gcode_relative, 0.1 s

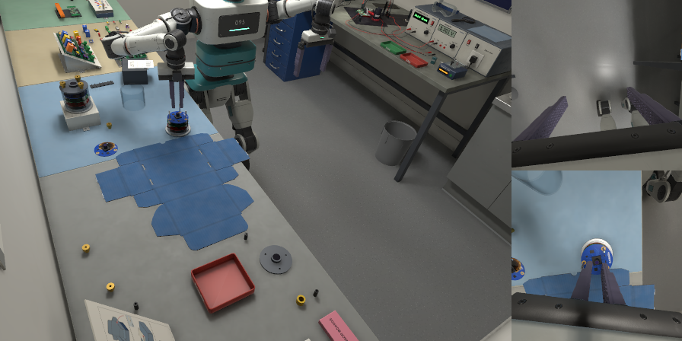R 380 -388 126, 0 0 -100, 28 96 0, 19. L 490 155 235, 0 0 -100, 0 -100 0, 128. Base. Camera 1548 -826 948, -59 44 -68, 50 86 11

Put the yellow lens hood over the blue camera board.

T1 G91 G1 X0.1 Y0.3 Z1.4
